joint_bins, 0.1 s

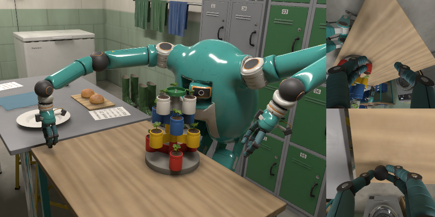R joints 95 60 -83 47 100 -76 -74, 634 -411 53, 0 1 -100, 16 99 1, 22, tips 0 -21 145, 12 19 147, -12 18 147. L joints 80 124 -69 124 -51 53 35, 379 365 201, 18 -40 -90, 91 42 0, 61, tips 0 40 146, 12 -39 147, -12 -39 147. Torso joints 410. Base. Camera 1285 720 675, -73 -58 -35, -63 78 3

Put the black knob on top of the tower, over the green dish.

134 137 125 149 128 126 129 16 128 128 128 128 128 128 128 128 128 128 128 128 128 128 128 128 126 128 128 128 128 128 128 128 128 128 128 128 128 128
